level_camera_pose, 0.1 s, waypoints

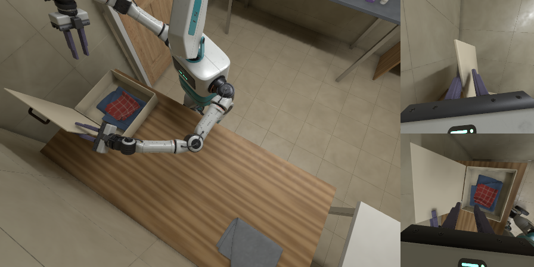R -551 640 611, -22 91 -36, 47 42 78, 41. L -569 754 294, -94 0 33, 32 -24 92, 29. Base. Camera 1119, -1 94 33, 100 1 0
R362660403478591464547542578041 L358688323406500533532476592029 B500500500

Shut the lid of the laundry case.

R362660403478591464546542578041 L360687328406500533532478592029
